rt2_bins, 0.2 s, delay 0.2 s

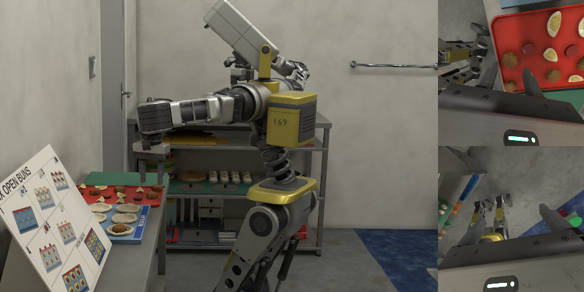R 275 -279 1135, 0 0 -100, -1 -100 0, 110. L 283 294 925, 0 0 -100, 97 23 0, 49. Camera -813 1714 1429, 50 -84 -21, -86 -52 3

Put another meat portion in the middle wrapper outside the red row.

0 128 128 128 128 128 128 0 128 128 120 128 128 128 140
